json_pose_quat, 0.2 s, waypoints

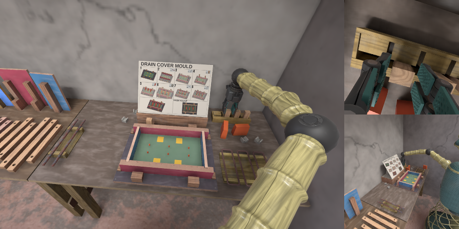R 892 -565 852, 0 0 -100, -7 -100 0, 43. Base. Camera 117 -199 1492, 75 -1 -67, 1 -100 3
{"arm": {"position": [0.892, -0.565, 0.852], "rotation": [0.002, -0.999, 0.037, 0.000], "gripper": 0.043}, "base": [0.000, 0.000, 0.000]}

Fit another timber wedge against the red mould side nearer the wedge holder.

{"arm": {"position": [0.892, -0.564, 0.847], "rotation": [0.001, -0.999, 0.038, 0.002]}, "base": [0.001, 0.000, 0.000]}
